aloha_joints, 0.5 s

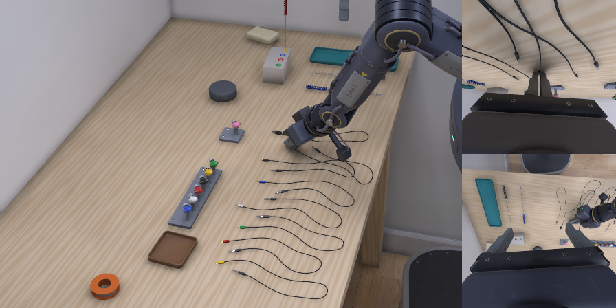R joints -28 22 -2 89 -17 79 31, 435 -97 1087, 0 0 -100, 0 100 0, 110. L joints 6 50 8 110 -24 -11 -24, 538 77 816, 50 -44 -74, 65 76 -1, 4. Torso joints 503. Camera 369 1530 1844, 17 -79 -59, -98 -18 -5
[0.107, 0.874, 0.135, 1.926, -0.427, -0.197, -0.416, 0.04, -0.496, 0.376, -0.044, 1.551, -0.303, 1.382, 0.537, 1.00, 0.503]

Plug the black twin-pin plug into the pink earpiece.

[0.099, 0.826, 0.138, 1.963, -0.418, -0.186, -0.410, 0.00, -0.496, 0.376, -0.044, 1.551, -0.303, 1.382, 0.537, 1.00, 0.503]
